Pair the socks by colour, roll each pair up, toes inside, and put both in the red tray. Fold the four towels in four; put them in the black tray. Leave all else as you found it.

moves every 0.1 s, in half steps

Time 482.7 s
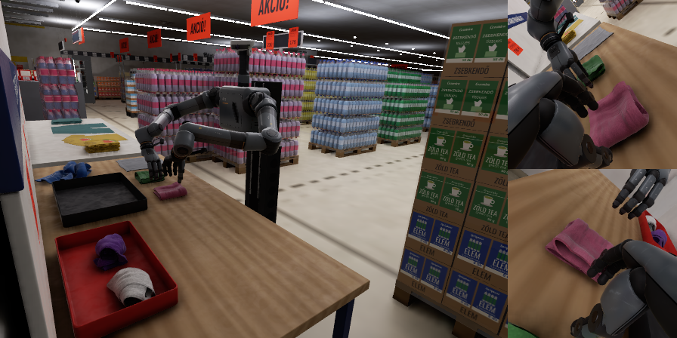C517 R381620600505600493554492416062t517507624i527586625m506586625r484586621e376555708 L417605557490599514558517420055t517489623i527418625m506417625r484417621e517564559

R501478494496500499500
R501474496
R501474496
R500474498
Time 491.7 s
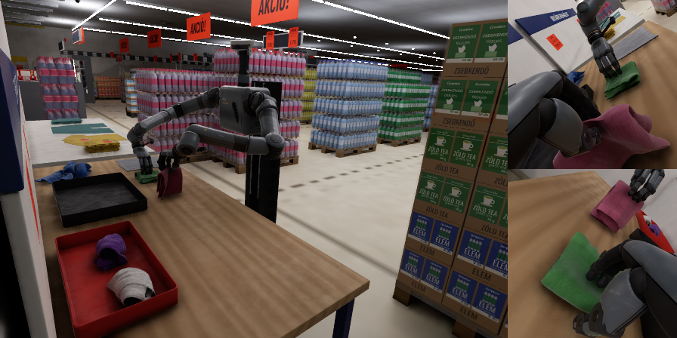C517 R357627636508599488556485419050t517513624i527580625m506580625r484580621e378554732 L407601568473594521574534442007t516461622i525439624m506437624r487443621e521570563

R500518500 L495470493507474507500t502491497
L497480495503482505500
hold
hold
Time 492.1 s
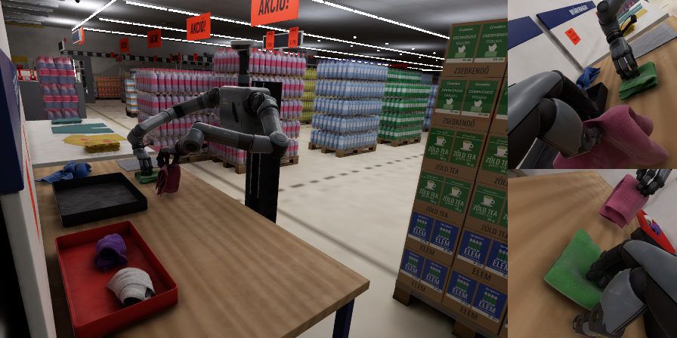C517 R357629636508599487556485419050t517513624i527579625m506580625r484580621e379555731 L406597567468593520579537451006t516461622i525439624m506438624r487443621e526568563

Ri500501500
hold
hold
hold
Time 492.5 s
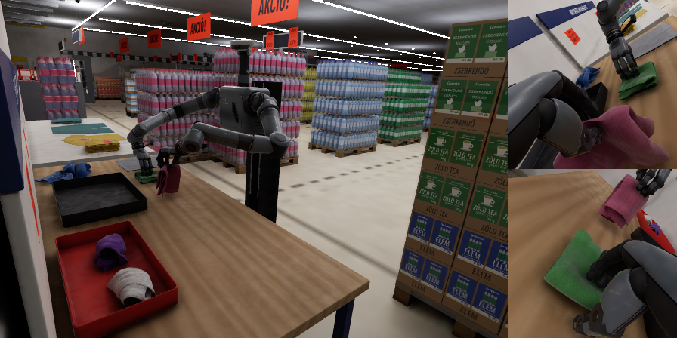C517 R357629636508599487556485419050t517513624i527580625m506580625r484580621e379555731 L406597567469593520579537451006t516461622i525439624m506438624r487443621e526568563

R500502500
Rm500501499
hold
hold
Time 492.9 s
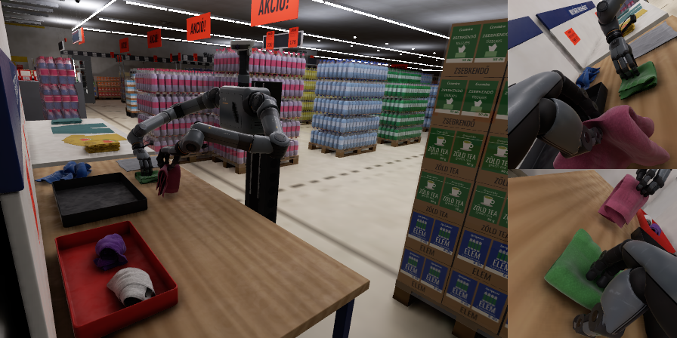C517 R357629636508599487556485419050t517513624i527580625m506580624r484580621e379555731 L406597567469593520579537451006t516461622i525439624m506438624r487443621e526568563

hold
hold
Rm500500501
hold
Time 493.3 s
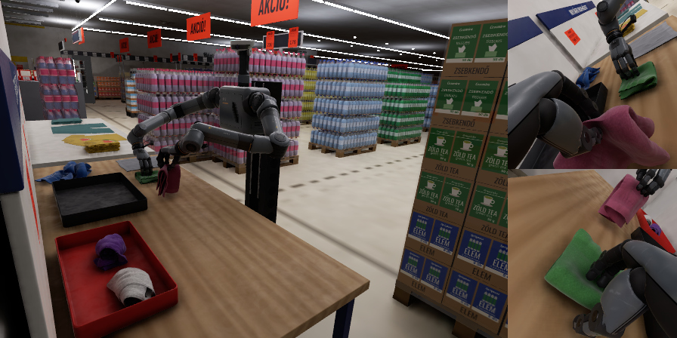C517 R357629636508599487556485419050t517513624i527580625m506580624r484580621e379555731 L406597567469593520579537451006t516461622i525439624m506438624r487443621e526568563

hold
Rm500500501
Ri500500499
hold
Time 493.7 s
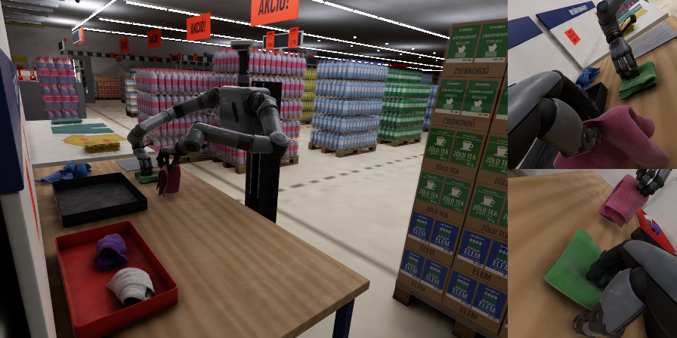C517 R357629636508599487556485419050t517513624i527580624m506580625r484580621e379555731 L406597567469593520579537451006t516461622i525439624m506438624r487443621e526568563

hold
hold
hold
Ri500500501
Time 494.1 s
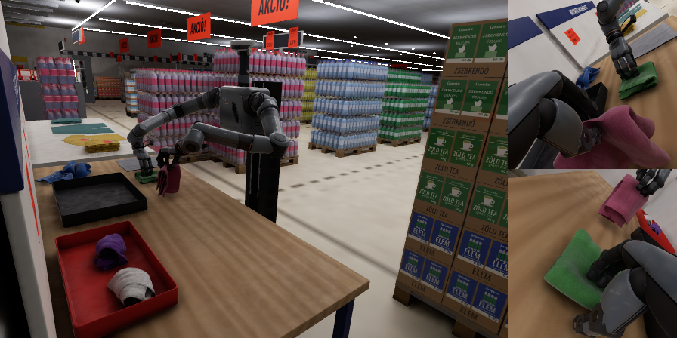C517 R357629636508599487556485419050t517513624i527580624m506580625r484580621e379555731 L406597567469593520579537451006t516461622i525439624m506438624r487443621e526568563

Rm500500499
hold
hold
hold
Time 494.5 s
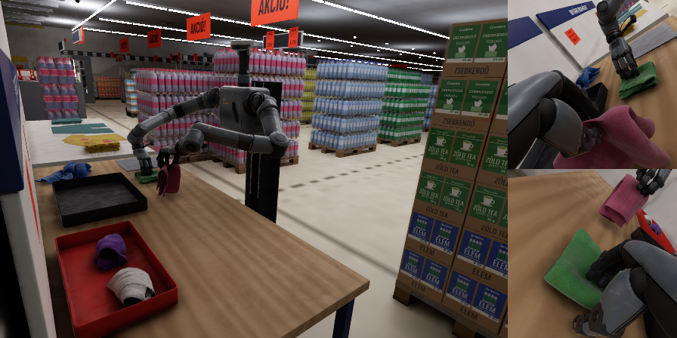C517 R357629636508599487556485419050t517513624i527580625m506580624r484580621e379555731 L406597567469593520579537451006t516461622i525439624m506438624r487443621e526568563

hold
Rm500500501
hold
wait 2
R502502498t500502500i500499500m500498500r500499500
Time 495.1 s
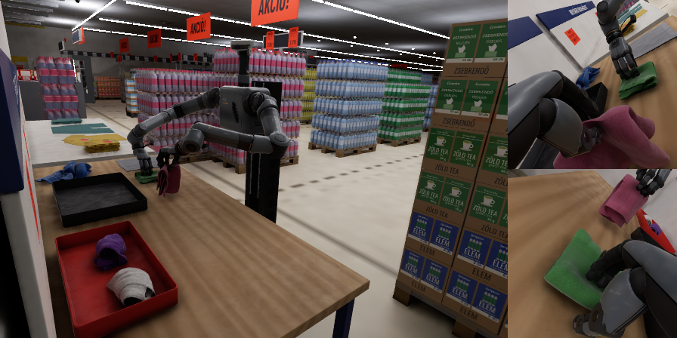C517 R357629636508599487556485419050t517513624i527580625m506580625r484580621e379555731 L406597567469593520579537451006t516461622i525439624m506438624r487443621e526568563

R503502496t500503500m500499500r501494500
R503500495t501508499i500496499m500498499
R503500495t500504500i500496500m500495500r500496500
R503500496t500504500i500495500r500497500
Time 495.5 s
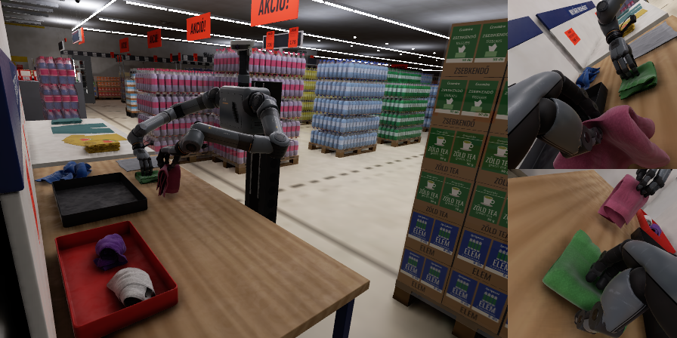C517 R358629635508599487556485419040t517519623i526576624m506576624r485575621e378555731 L406597567469593520579537451006t516461622i525439624m506438624r487443621e526568563

R503500496502500500500t500503501m500496501r500495500
R503500496504500503500i500496500m500495500
R503500495507500506500t500504500i500495500m500495500r500495500
R503498495509500506500t500505500m500495500r500496500
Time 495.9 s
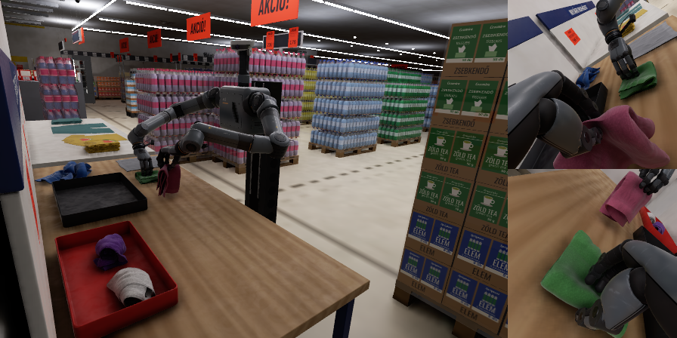C517 R358628634506599491557489418032t517522624i526571625m506571625r485570621e378555730 L406597567469593520579537451006t516461622i525439624m506438624r487443621e526568563

R503498496507500506500t500505500i500496500m500495500r500495500
R503498496507500506500t500505500i500495500m500495500
R503498496507500504500t500504500m500496500r500497500
R500500498505500503500t500504499i500498500m500499500r500496500
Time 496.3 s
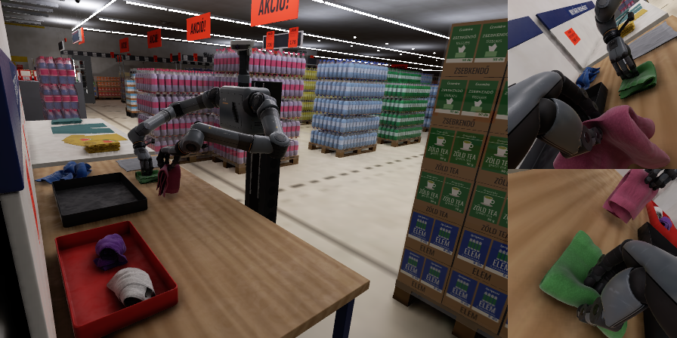C517 R359628633503600496557495418023t517527624i525567625m506566625r486565621e377553729 L406597567469593520579537451006t516461622i525439624m506438624r487443621e526568563

Rt500510498i500495499m500497499r500495500
Rt501516495i499492497m500495498
Rt501515495i499491497
Rt501513496m500495499r500498500
